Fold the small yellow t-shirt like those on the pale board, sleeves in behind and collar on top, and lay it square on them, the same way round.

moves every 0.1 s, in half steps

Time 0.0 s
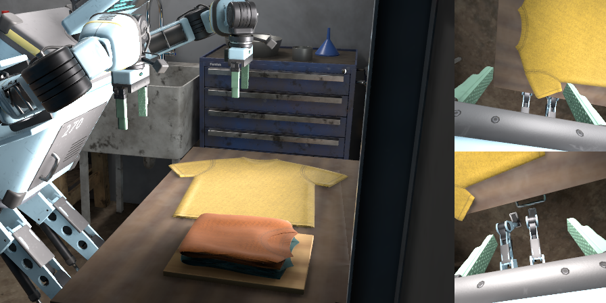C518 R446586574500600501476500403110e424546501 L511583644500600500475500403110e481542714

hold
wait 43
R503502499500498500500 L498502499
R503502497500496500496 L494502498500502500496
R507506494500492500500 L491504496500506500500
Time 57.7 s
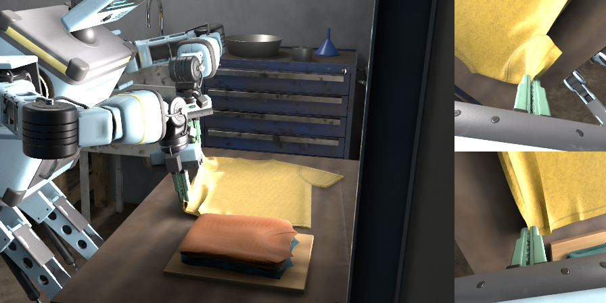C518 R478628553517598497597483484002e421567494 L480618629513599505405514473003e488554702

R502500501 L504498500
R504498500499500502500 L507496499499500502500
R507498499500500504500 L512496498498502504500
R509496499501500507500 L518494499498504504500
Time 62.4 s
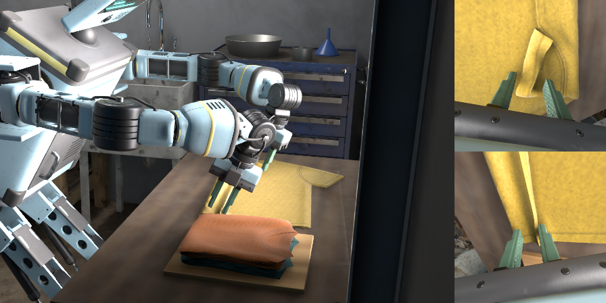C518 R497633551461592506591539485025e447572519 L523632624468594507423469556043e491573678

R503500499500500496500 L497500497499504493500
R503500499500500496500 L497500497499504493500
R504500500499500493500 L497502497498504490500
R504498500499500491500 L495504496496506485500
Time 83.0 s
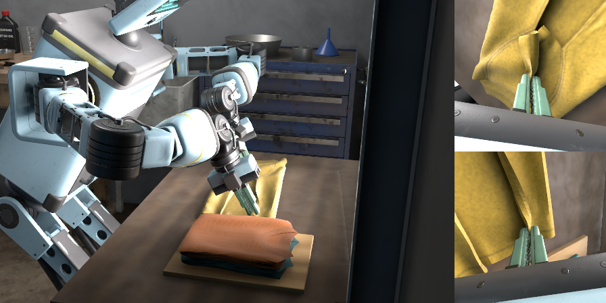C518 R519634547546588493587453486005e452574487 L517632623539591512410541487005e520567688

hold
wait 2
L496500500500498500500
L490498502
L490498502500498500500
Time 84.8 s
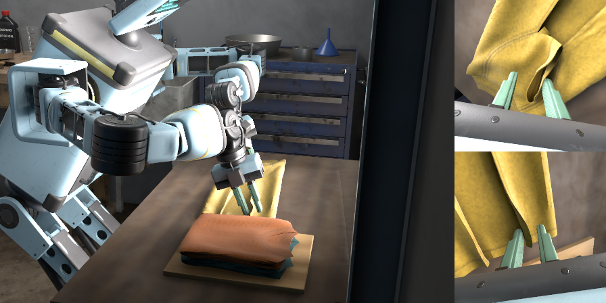C518 R518633548534594495593465485022e454572489 L515631622529595511408531475040e520568689

R497500501502500512500e508490506 L502502494495494511500
R496502500501500513500 L506502492494492515500
R494502499503500514500 L507502490492492518500
R491502501503500514500 L507504488491492520500
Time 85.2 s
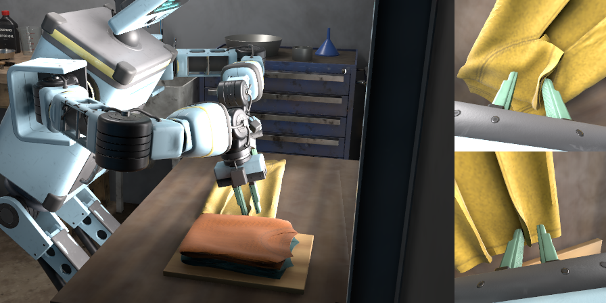C518 R517633548525597496596475485022e455571490 L516631620517598508407519469040e520569692

R490502502503500514500 L506504487491492522500
R490502502502500516500 L506504487491492520500
R490500502503500514500 L506504487491494516500
R491500501502500512500 L503504488493496512500
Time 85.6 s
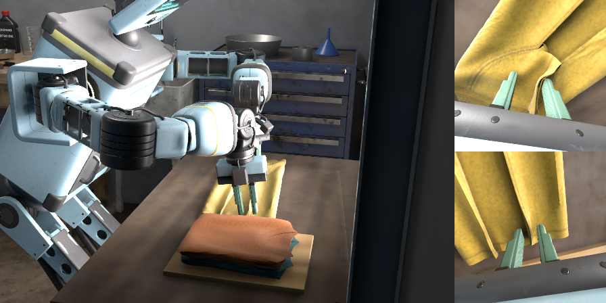C518 R515634548514599498598486484022e457571491 L517632617503600501407503463040e519573694

R491500501502500512500 L501502487494498508500
R491500501502500510500 L498500488
R490500502501500507500 L491500490
R490502502501500507500 L486500492
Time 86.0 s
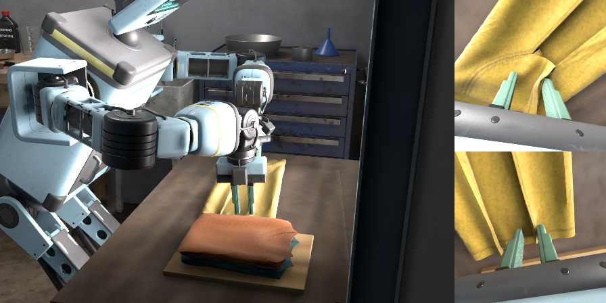C518 R513634548507600499599493484022e458571492 L516632615500600500407500463040e519574693

R490500502501500507500 L483500493
R489500500501500507500 L483500495
R491500501499500506500 L481500494
R491500501500500504500 L479500493
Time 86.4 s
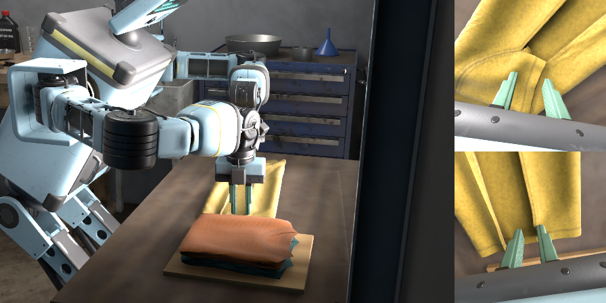C518 R511634549502600500599498484022e458571492 L512632614500600500407500463040e520574691

R490500502500500504500 L479500493
R491500501 L479500493
R493500501501500503500 L481500494e501494487
R493498501 L482500492
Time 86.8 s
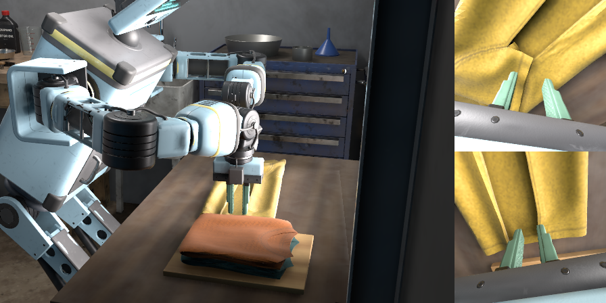C518 R509634549500600500599500484022e458571492 L508632612500600500407500463040e520574689

R496496500 L482496492
R496490500 L482492492
R496486500 L483490493
R497484501e500484500 L486488492
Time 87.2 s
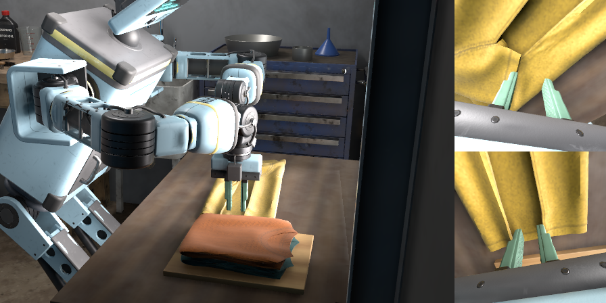C518 R508631549500600500599500484022e457570491 L504630610500600500407500463040e520573686

R497484501 L489486489
R497482501500502500500 L492484488
R496482500 L496484489500502500500
R496482500500504500500 L498484490502504501500
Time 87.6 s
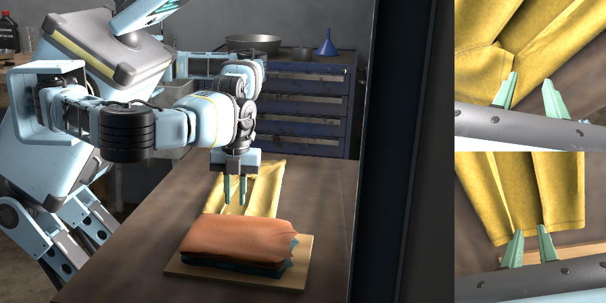C518 R507627549500600500599500483022e457567491 L502627608500600500407500464040e521572684

R497482501500506500503 L499482491502506501500
R498480499500508500500 L500478489500510500500
R496480498500510500500 L500476489500512500500
R496480500500512500500 L500476489500512500500
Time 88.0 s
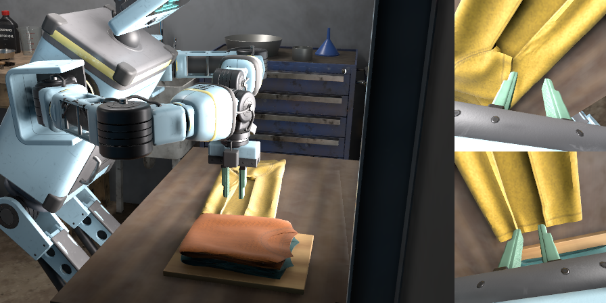C518 R506623549500600500597500476025e456566491 L502622606500600500404500471040e521569681

R496478500500514500503 L502474490500514500500
R498476499500516500500 L504472491500516500500
R498476499500516500500 L505470489500516500500e499476493
R498474499500516500500 L507468490500518500500
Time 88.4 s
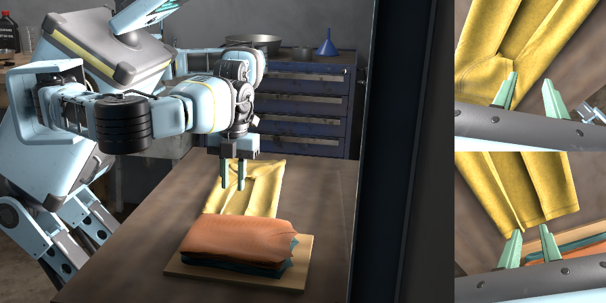C518 R506617549500600500594500465028e455563490 L503615603500600500401500483040e520565679

R498476499500516500500 L508470491500518500500
R498486499499510502500 L505482493
R500496500500504500503 L501494498500504500500
R500500500
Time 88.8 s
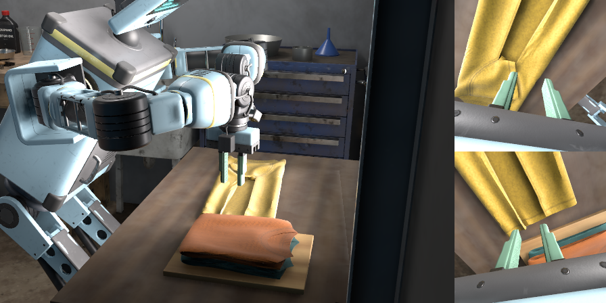C518 R506615549500600500591500459031e455562490 L504612602500600500400500490040e520563678

R500500500500500500500
R500500500
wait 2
R499500502
R501500507 B500497500
R503500512 B500494500
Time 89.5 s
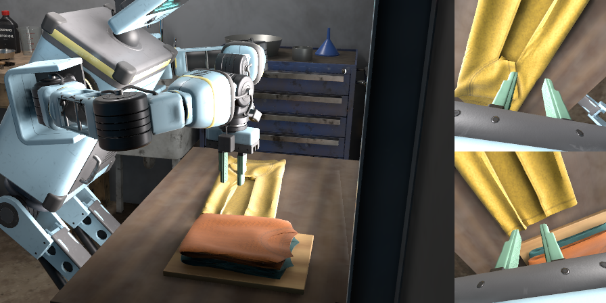C518 R506615549500600500591500459031e456562490 L504612602500600500401500490040e520563677

R505502513 B500492500
R506500518 B500490500
R505500524 B500488500
R507500525 B500486500
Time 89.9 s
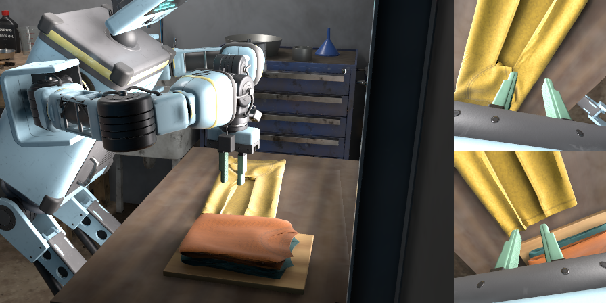C518 R506615549500600500591500459031e458562489 L503612598500600500401500490040e519563673

R508500527 B500485500
R508500527 B500486500
R508500527 B500486500
R506500527e518492519 B500487500
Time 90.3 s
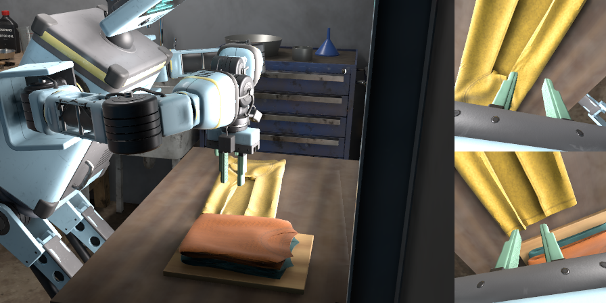C518 R506615549500600500591500459031e461562486 L501612592500600500401500490040e517563667

R504500521 B500488500
R506500518 B500490500
R504500515 B500493500
R502500510 B500495500
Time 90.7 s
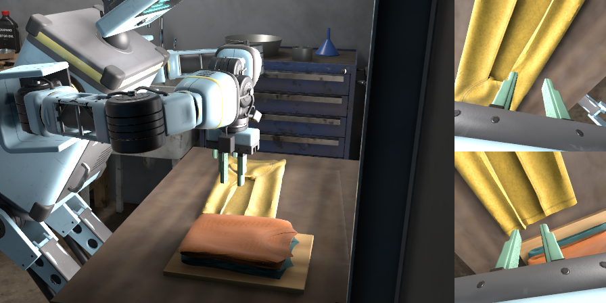C518 R506615549500600500591500459031e462561485 L500612587500600500401500490040e516563663

R501500507
hold
hold
hold
